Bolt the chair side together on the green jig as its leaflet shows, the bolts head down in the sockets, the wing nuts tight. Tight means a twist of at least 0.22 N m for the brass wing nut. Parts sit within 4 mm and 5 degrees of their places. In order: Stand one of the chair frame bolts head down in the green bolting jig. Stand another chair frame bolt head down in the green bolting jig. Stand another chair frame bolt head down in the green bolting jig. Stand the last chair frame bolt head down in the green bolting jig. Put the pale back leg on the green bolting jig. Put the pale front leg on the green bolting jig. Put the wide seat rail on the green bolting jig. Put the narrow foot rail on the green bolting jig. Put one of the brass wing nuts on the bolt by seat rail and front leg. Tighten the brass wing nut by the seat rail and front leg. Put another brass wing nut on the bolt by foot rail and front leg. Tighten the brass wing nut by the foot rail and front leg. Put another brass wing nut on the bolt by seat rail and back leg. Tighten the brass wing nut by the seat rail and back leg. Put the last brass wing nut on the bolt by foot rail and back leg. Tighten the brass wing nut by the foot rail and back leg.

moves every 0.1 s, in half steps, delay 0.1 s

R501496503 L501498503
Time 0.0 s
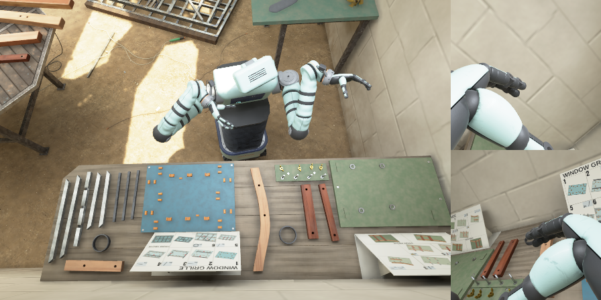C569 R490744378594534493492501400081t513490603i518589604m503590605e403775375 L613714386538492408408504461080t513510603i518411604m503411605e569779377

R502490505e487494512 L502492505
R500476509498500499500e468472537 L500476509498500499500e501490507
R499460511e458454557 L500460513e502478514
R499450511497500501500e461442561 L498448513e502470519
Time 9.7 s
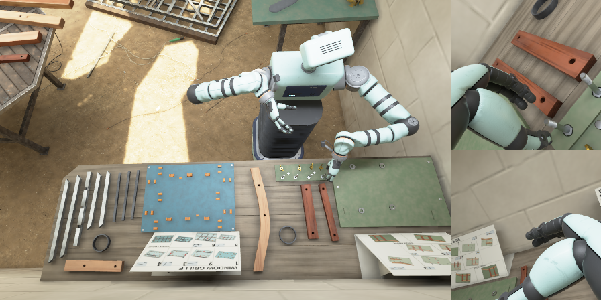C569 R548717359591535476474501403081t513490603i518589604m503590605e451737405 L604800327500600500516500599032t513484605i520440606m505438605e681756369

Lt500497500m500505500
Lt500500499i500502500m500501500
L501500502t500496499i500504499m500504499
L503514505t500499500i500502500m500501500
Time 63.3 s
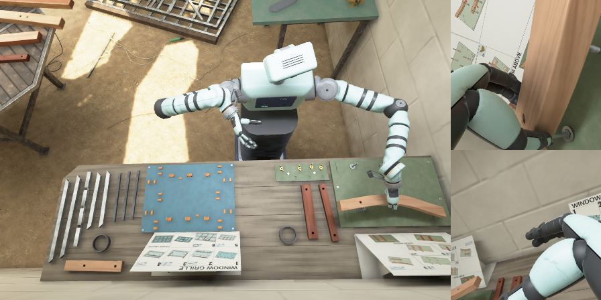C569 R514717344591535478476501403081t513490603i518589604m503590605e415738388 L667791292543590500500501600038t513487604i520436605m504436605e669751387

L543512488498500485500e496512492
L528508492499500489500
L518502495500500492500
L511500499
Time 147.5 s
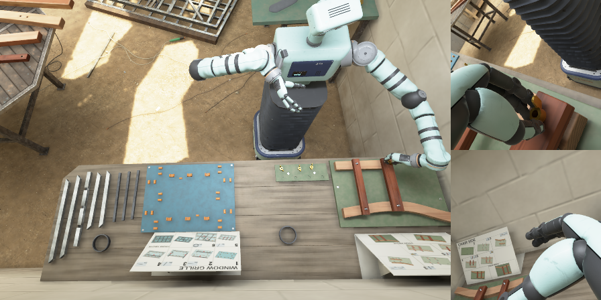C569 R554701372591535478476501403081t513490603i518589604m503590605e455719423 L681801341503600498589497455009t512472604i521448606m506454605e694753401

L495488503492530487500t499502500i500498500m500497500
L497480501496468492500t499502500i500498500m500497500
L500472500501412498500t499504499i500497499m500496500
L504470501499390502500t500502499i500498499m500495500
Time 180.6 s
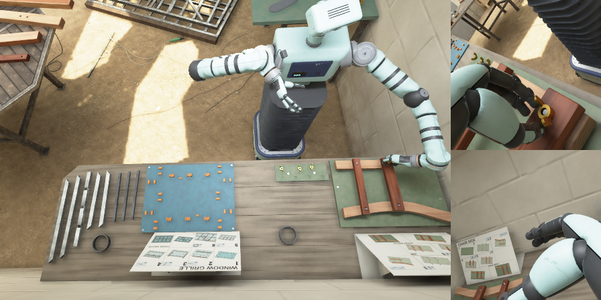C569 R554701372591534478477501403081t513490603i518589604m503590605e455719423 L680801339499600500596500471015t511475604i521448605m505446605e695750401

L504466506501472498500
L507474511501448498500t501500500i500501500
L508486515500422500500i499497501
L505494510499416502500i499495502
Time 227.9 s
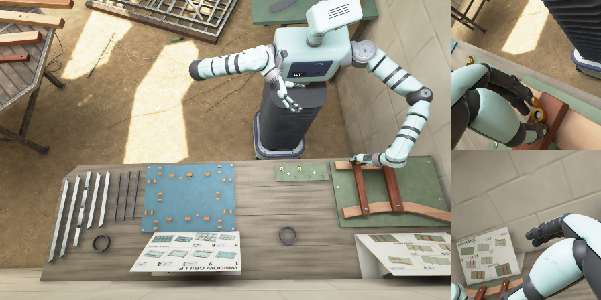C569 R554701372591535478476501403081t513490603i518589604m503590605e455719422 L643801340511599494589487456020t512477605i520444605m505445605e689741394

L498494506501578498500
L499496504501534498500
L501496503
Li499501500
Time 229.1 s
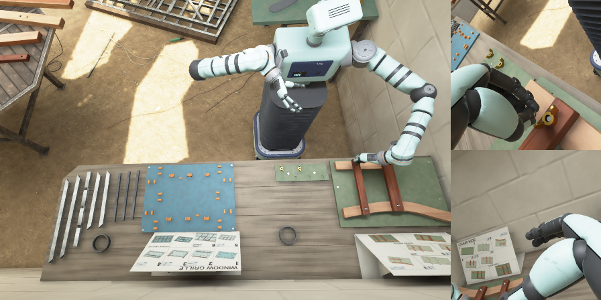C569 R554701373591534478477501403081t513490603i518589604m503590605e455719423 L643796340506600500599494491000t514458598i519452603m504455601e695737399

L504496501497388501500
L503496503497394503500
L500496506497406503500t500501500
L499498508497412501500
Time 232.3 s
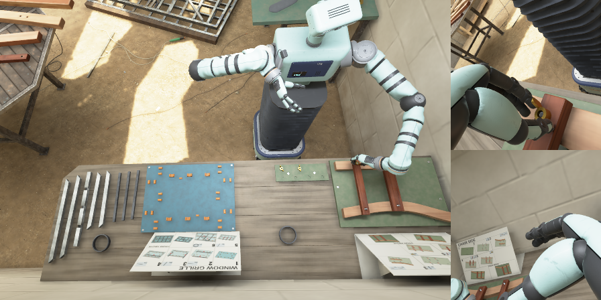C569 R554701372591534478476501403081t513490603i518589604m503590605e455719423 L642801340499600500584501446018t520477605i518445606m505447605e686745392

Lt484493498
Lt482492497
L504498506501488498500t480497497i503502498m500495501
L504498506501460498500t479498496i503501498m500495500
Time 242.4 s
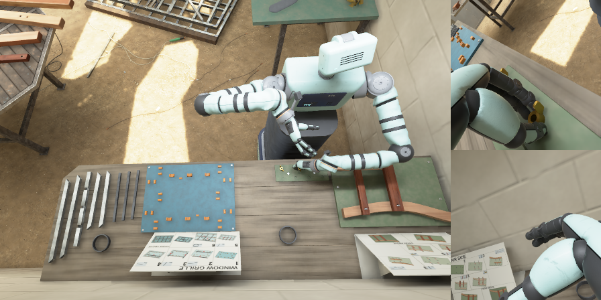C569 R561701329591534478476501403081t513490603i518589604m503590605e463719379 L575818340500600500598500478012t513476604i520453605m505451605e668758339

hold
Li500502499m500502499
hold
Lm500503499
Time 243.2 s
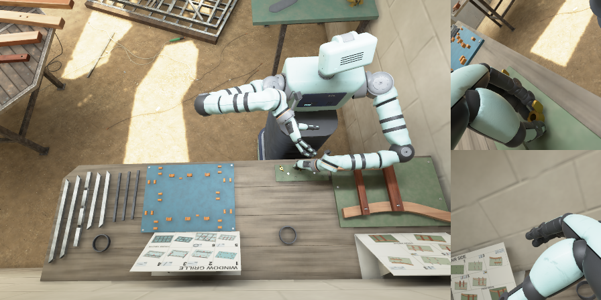C569 R561701329591534478476501403081t513490603i518589604m503590605e463719379 L576816340500600500598500478009t513474604i520452605m505452605e669757339

L518436492500494500500
L549442477500462500500
L581456463500430500500t500495499
L599466457500418500500t500494499m500503499
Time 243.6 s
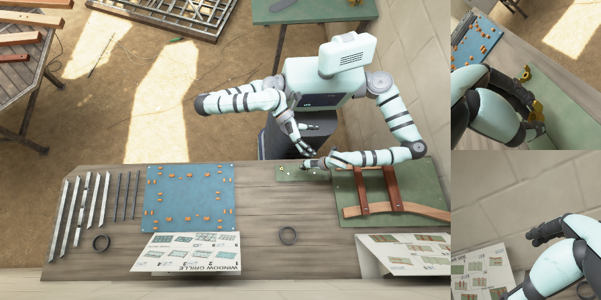C569 R561701329591534478477501403081t513490603i518589604m503590605e463719379 L583805336500600500600500498009t513474604i520452605m505452605e675748339

L602470453500416500500
L603476449500416500500i499503500
L604478447500416500500i499503499m500504498
L603482449500416498500
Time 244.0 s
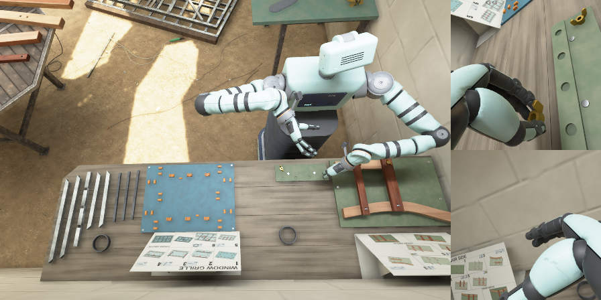C569 R562701330591534478477501403081t513490603i518589604m503590605e463719380 L606799325499600500581500559009t513474604i520452605m506452605e695742349

L603484449500414498500
L606488448499414498500
L606488448499414498500
L606488448500414498500
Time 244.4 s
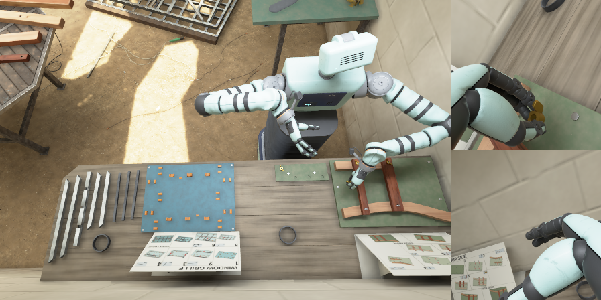C569 R562701330591534478477501403081t513490603i518589604m503590605e463719379 L630796314500600500529500596009t513474604i520452605m506452605e706738359

L606488448500414498500
L606492448499414498500
L606494448499414498500
L606498448500414498500
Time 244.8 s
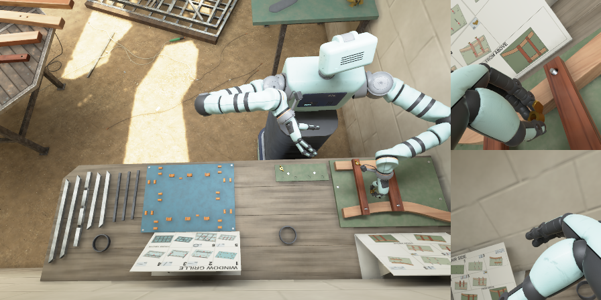C569 R562701329591534478476501403081t513490603i518589604m503590605e463719379 L653795302499600500464500593009t513474604i520452605m506453605e708734362

L603500449500416498500
L594502455501424496500m499503499
L578502462501436496500t501493499
L556500473500454498500
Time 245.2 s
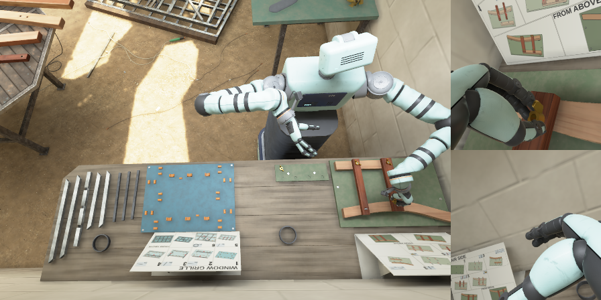C569 R562701329591535478476501403081t513490603i518589604m503590605e463719379 L675795292499600500417499556009t513474604i520452605m505452605e706734360

L534500486500470498500
L516500496t501495498i500502500
hold
L500498502t500496499m500502499
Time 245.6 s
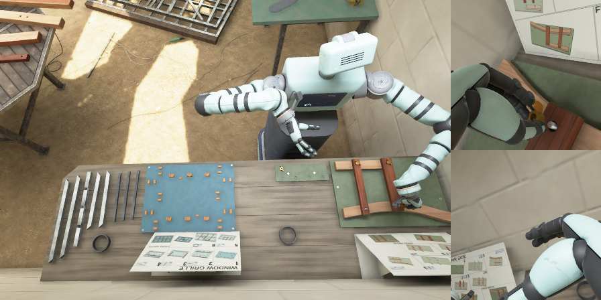C569 R562701329591535478476501403081t513490603i518589604m503590605e463719379 L682796289500600500408500540009t513474605i520452605m505452605e704734357

Lt500496499
hold
hold
L500498502500498500500
hold
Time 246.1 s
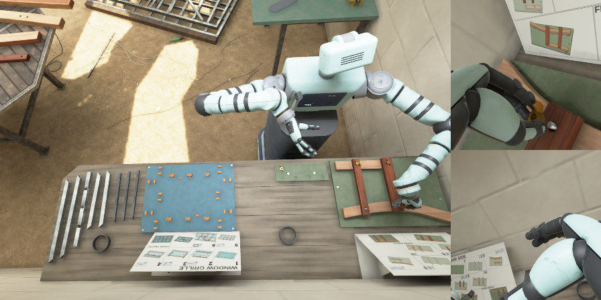C569 R562701329591535478476501403081t513490603i518589604m503590605e463719379 L682796289500600500408500540009t513474605i520452605m505452605e704734357

hold
L499508504496484499500
L499518504495468497500
L500518502497472497500
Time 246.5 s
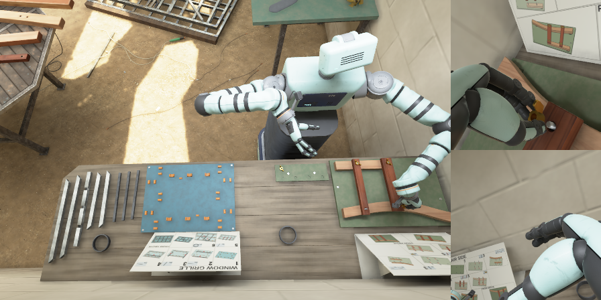C569 R562701330591535478476501403081t513490603i518589604m503590605e463719379 L682797289501600499406501534009t513474605i520452605m505452605e703734356

L500512502499482498500
L499508504
L501504504500498500500
L501502502
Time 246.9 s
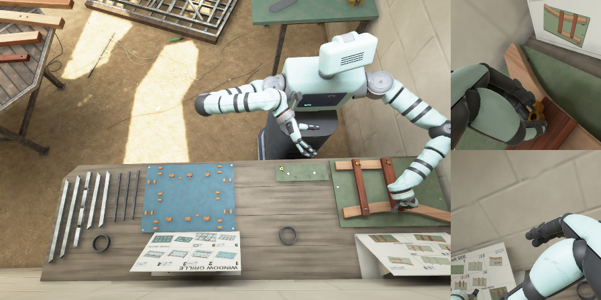C569 R562701329591534478476501403081t513490603i518589604m503590605e463719379 L682801289503600498402503520009t513474605i520452605m505452605e699736353

L500502502
L500500502
hold
hold
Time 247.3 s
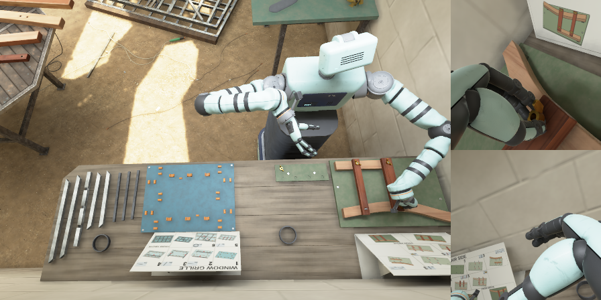C569 R562701330591534478476501403081t513490603i518589604m503590605e463719379 L682801289502600498402503520009t513474604i520452606m505453605e699736353

hold
L501498502500548500500
L501500502500596500500t499495498e561502561
L501500502500614502500t499494498i499503499
L501498502500616502500
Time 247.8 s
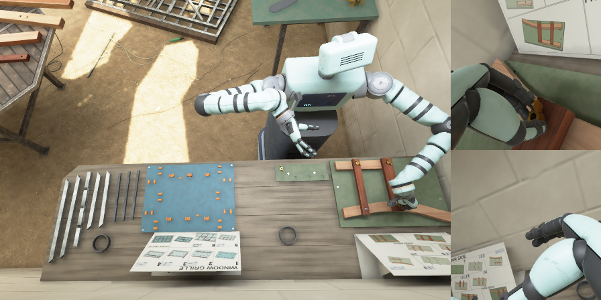C569 R561701329591534478477501403081t513490603i518589604m503590605e463719379 L682802289502600498415503552009t514474604i520452606m505453605e706737359

L501498502500616502500
L501500502500614502500
L500498502500602502500e518484533
L501498502498588501500
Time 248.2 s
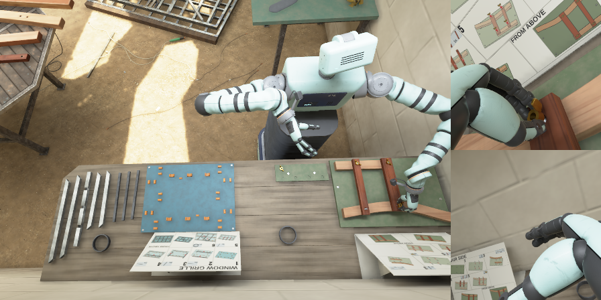C569 R562701330591534478477501403081t513490603i518589604m503590605e463719379 L681802289499600499486501599008t514473604i520451606m505453605e716735373

L502498500498582501500
L502498500500582502500e500542498
L502498500500586502500
L501498502500596502500
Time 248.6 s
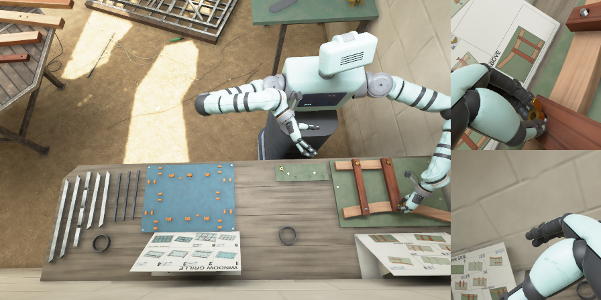C569 R562701330591534478476501403081t513490603i518589604m503590605e463719379 L682802289499600499548501588009t514473604i520451606m505453605e717737375

L500498502500606502500t497495499i499505498
L500498502500612502500
L498496500500616502500e409548403
L500496502500590500500e412538416
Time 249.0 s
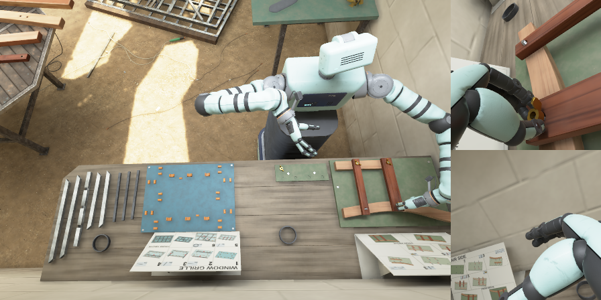C569 R562701329591535478476501403081t513490603i518589604m503590605e463719379 L682802289497600500596502528008t513473604i520450606m505452605e709748364

L499498504502544499500
hold
Lt499496499
Lt499497499i500504499m500501500
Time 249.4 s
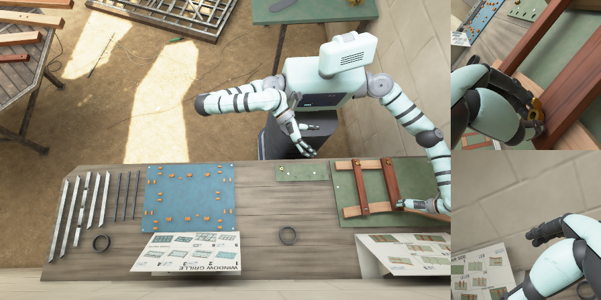C569 R562701329591534478476501403081t513490603i518589604m503590605e463719380 L682802289497600502599503487009t512473604i520450606m505452605e698753353

hold
L500496502497512495500t500498500i500502500
L498492501493532488500t500499500i499500500m500501500
L496490501492546484500t500501500i499499500m500499500
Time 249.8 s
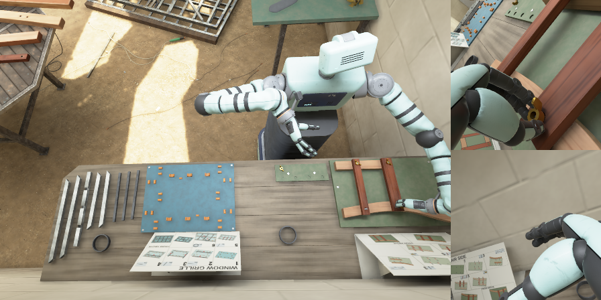C569 R562701329591535478476501403081t513490603i518589604m503590605e463719380 L682802289499600501599501484009t512473604i521450606m505452605e697752353

L496490501492548482500t500502500m500498500
L496486501495512486500t500503500i500499499m500497500
L500478502500446494500t500503500i500499499m500497500
L504472501500402500500t500503500i500498499m500497500
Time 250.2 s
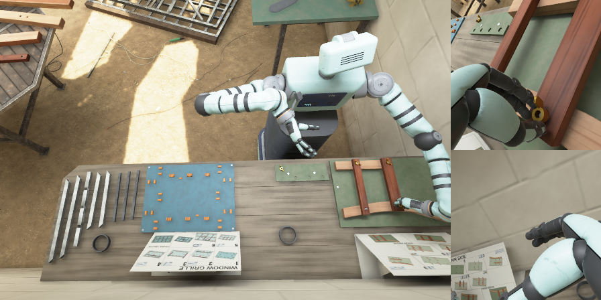C569 R562701329591534478477501403081t513490603i518589604m503590605e463719380 L681800288511599495591488460014t512475604i520447606m505450605e694750350

L506470501498388501500t500502500i500497500m500495500
L504478501498386501500t501500500
L504488501500386502500
L501494502500386502500
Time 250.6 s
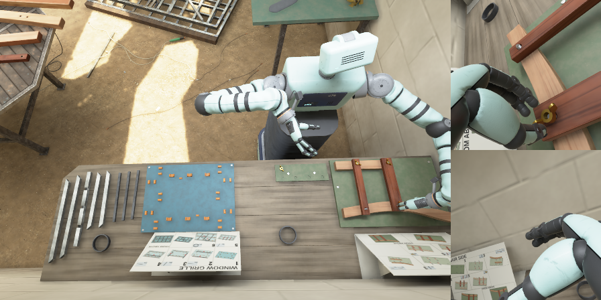C569 R562701330591535478477501403081t513490603i518589604m503590605e463719380 L682795288513599505592487537019t512477604i520445605m505446605e709748364

L501496502498386501500
L503496505498388501500
L500496506498388501500
L500496506498388501500
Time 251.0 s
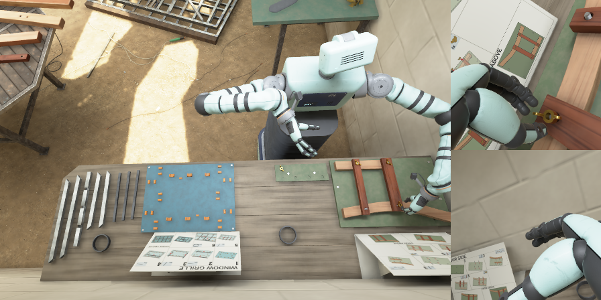C569 R562701329591534478477501403081t513490603i518589604m503590605e463719380 L683795288505599513531486594019t513477604i520444606m505445605e715741373

L501496504498388501500
L499498504498386500500e473490458
L499498504500386498500
L499496506500388498500
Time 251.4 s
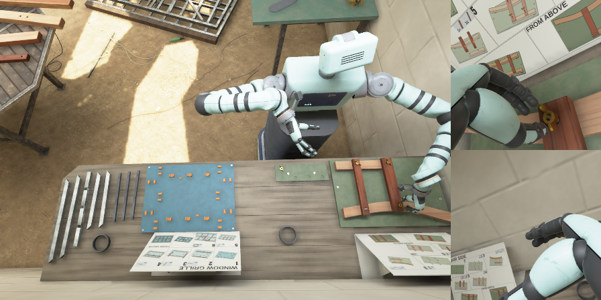C569 R562701330591535478476501403081t513490603i518589604m503590605e463719379 L683795289493599511448487585019t513477604i520444606m505445605e713737368

L499496506500388498500
L497508505500414498500
L497528503500460498500
L500532502502516499500
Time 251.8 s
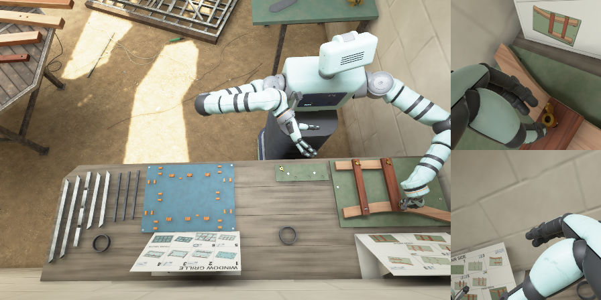C569 R562701329591535478476501403081t513490603i518589604m503590605e463719380 L682796290488599502404487524019t513477604i520444606m505445605e704736357

L502516500502570500500
L502502500500602500500
L502496500500612500500
L500496500500614502500t499500500
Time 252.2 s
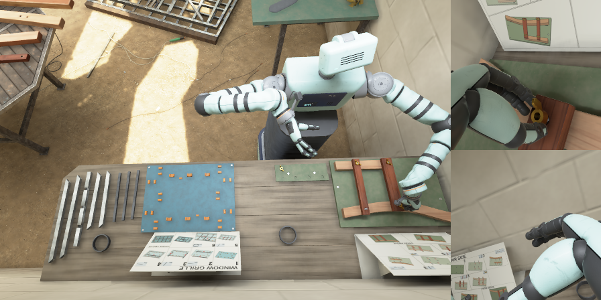C569 R562701329591534478477501403081t513490603i518589604m503590605e463719380 L682800289491599508422488561020t513477604i520444606m505445605e708740363

L500498498500614502500
L500498498500614502500
L499496498500612502500t498500500i500501499
L499496498498612501500i500502499
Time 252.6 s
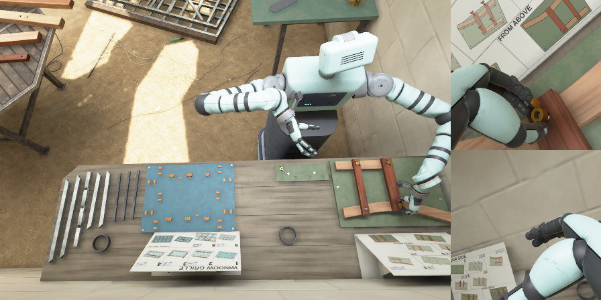C569 R562701330591534478477501403081t513490603i518589604m503590605e463719380 L682801289500599514496486599020t514477605i520443606m505445605e715741372

L498496500500614502500t497500500
L496496501500614502500
L494496500499614504500
L496496501500614502500
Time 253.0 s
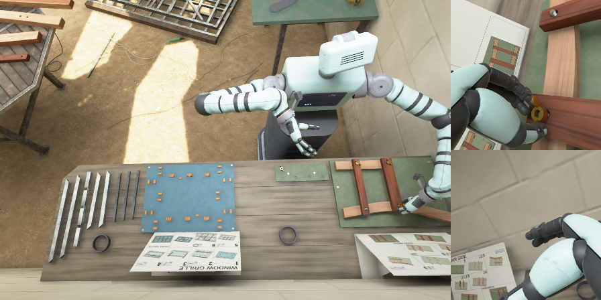C569 R562701330591535478476501403081t513490603i518589604m503590605e463719380 L682801288510599509572487568020t513477605i520444605m505445605e712746369

L495496503500614500500
L493494504502614500500
L495494505502612500500
L495494505500588500500i501502500
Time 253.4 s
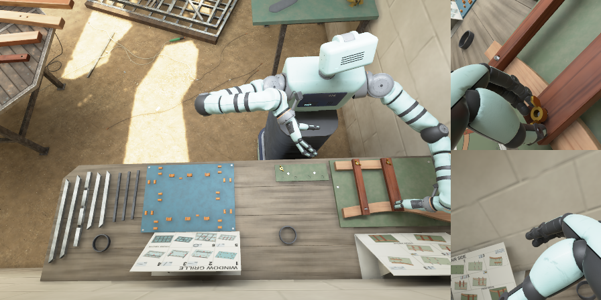C569 R562701329591535478476501403081t513490603i518589604m503590605e463719380 L682801288512599498599488489021t512478605i520444605m505445605e700751355

L497494503500542500500t499499499
L499494504500510498500
L501496504500502498500t500498499i500502500
hold
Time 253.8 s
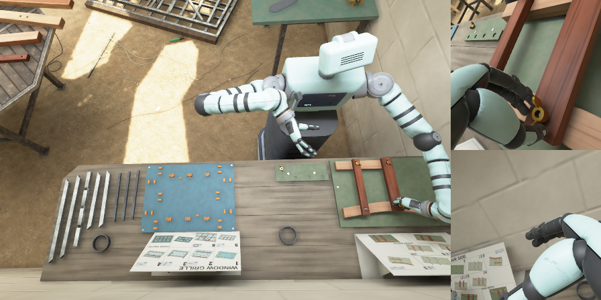C569 R562701329591534478476501403081t513490603i518589604m503590605e463719380 L681800288510599494587488452020t512478604i521445605m505445605e693750349

hold
Lt500499500
L500490502500474500500i499501500
L500480502500428500500e552490538
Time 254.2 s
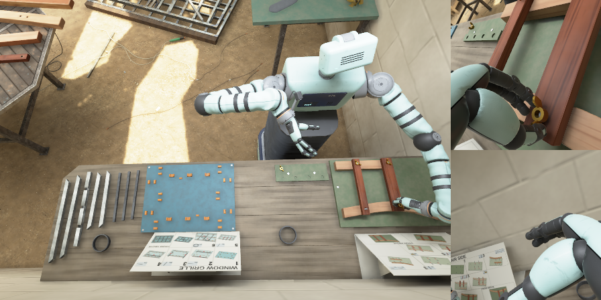C569 R562701329591534478476501403081t513490603i518589604m503590605e463719380 L681800288511599494587488451020t512477604i521445606m505445605e692750348

L503474503500398500500
L506472501498390500500t501501501i500499500
L504476501498388501500
L504486501498386501500
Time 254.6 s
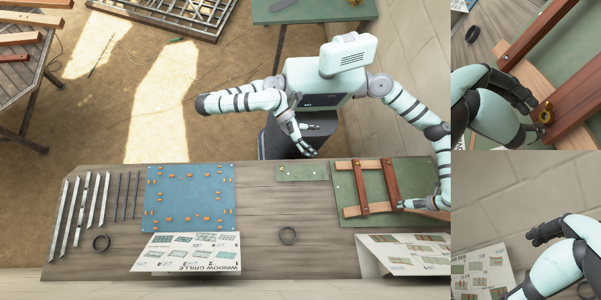C569 R562701330591535478477501403081t513490603i518589604m503590605e463719380 L682796288514599503598486516019t512476604i520445606m505445605e706747360

L503494503498386501500
L503496503498386501500
L501496504498388501500
L500496506498390501500
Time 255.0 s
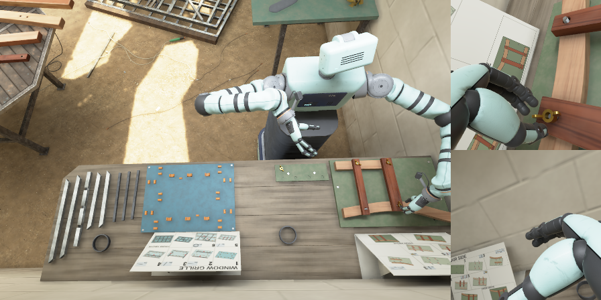C569 R562701330591535478477501403081t513490603i518589604m503590605e463719379 L683795288507599512550486586020t513477605i520445606m505445605e714740371

L500496506498388501500
L501496504498386500500
L501496504498386500500
L499496506500388500500
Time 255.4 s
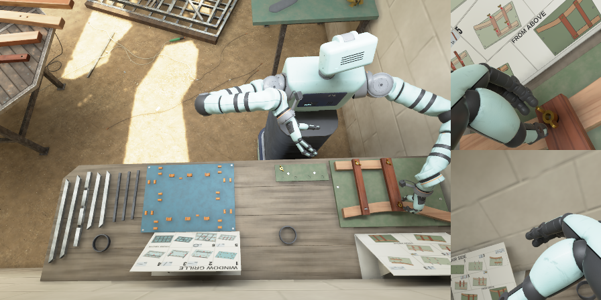C569 R562701330591535478476501403081t513490603i518589604m503590605e463719379 L683795289496599512468487594020t513477605i520445606m505445605e714736370

L497496505500388498500e455490441
L497498505501388496500
L497508505501414496500
L499528504500460498500
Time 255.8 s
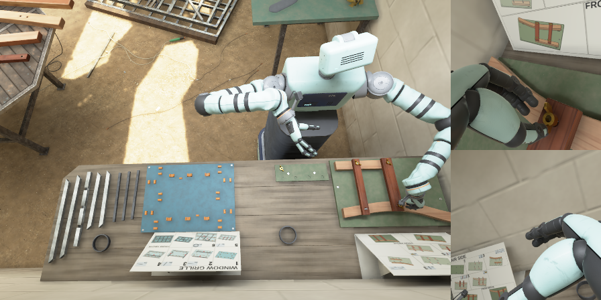C569 R562701329591535478476501403081t513490603i518589604m503590605e463719379 L682795290488599504408487536020t513477605i520445606m505445605e706734359

L500532502502516500500
L502516500502570500500
L504502501500602500500
L502496500500612500500
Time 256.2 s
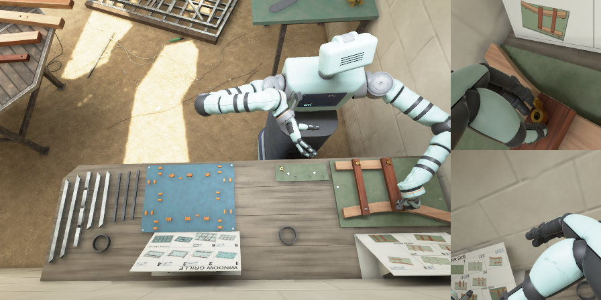C569 R562701329591534478477501403081t513490603i518589604m503590605e463719380 L682801289489599506411487543020t513477605i520445606m505445605e706737359

L500496500500614500500
L499498498500614502500
L499498498500614502500t498499499e519498530
L498496500500614502500
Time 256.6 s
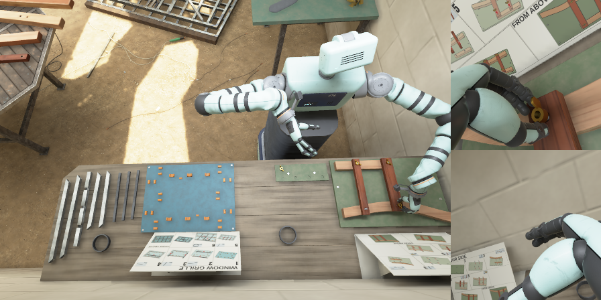C569 R562701330591534478477501403081t513490603i518589604m503590605e463719380 L682801289497599513474487596021t514478605i520444606m505445605e714739370

L499494498500614502500t498499499i500501499
L499494498500614502500
L496496499499614504500i500502499
L494496500499614504500t498499500
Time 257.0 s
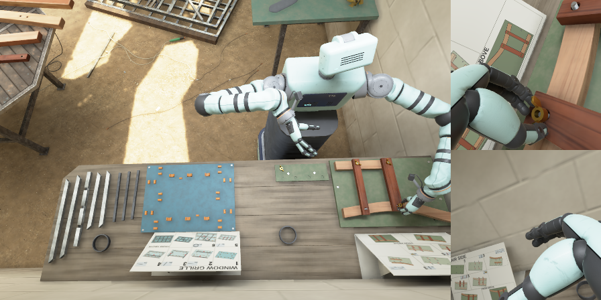C569 R562701329591535478476501403081t513490603i518589604m503590605e463719379 L682801288508599511556486582020t513477604i520444605m505445605e714742370

L493496502500614502500
L493496502500614502500t498499500
L495496505500614500500i500502500
L495494505500614500500
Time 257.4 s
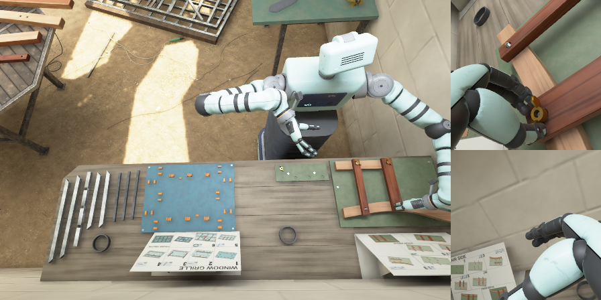C569 R562701329591535478476501403081t513490603i518589604m503590605e463719379 L682801288512599501599488511020t513477604i520444605m505445605e705749359

L495494505500588500500
L497494505500542500500
L499494504
hold
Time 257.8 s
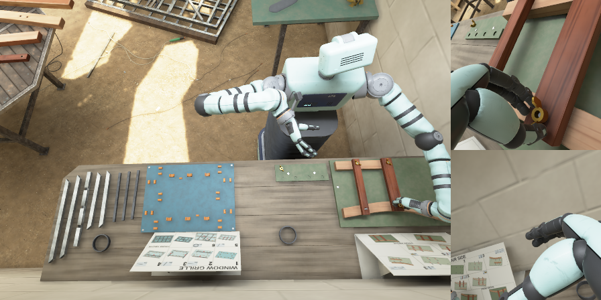C569 R562701329591534478476501403081t513490603i518589604m503590605e463719379 L681801288510599494587488452020t512477604i520445605m505445605e694749349

hold
hold
hold
L499496504t500499500
hold
